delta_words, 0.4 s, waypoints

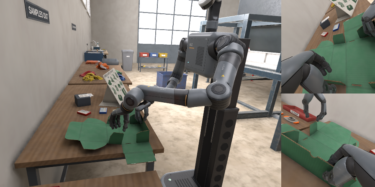R 29 514 1040, 5 96 -26, -95 -4 -31, 0, tips 17 38 123, 24 52 125, 6 51 123, -13 49 121. L -86 450 834, 0 100 0, 72 0 -69, 33, tips 17 -22 123, 26 -71 124, 6 -73 124, -15 -74 121. Base. Camera 563, 1 30 95, 100 -4 0

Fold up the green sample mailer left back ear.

R right 1 down 13 away 1 tipaway 1 tipright 1t503524490i499485493m500496498r501496498 L left 5 down 4 away 1 cw 17 open 3t500502500i500498500m500500501r500500500 B500500500
